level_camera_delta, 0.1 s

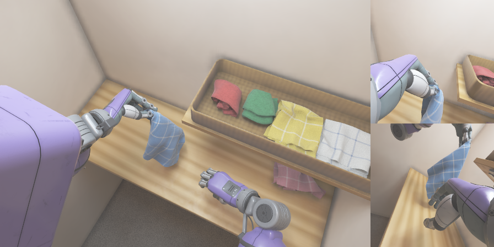R 33 823 233, -27 93 25, -69 -37 62, 33, tips 15 23 124, 21 71 125, 4 71 125, -13 71 122. L -119 612 384, 70 70 13, 10 9 -99, 0, tips 16 -40 125, 21 -50 126, 4 -48 125, -13 -47 122. Base. Camera 1748, -4 87 49, 100 5 0

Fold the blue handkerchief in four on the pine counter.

R500500500500500500499t500501500i500500500m500500500r500499500 L499500501483505493500t500488496i499508497m500501499r500500500 B500500500
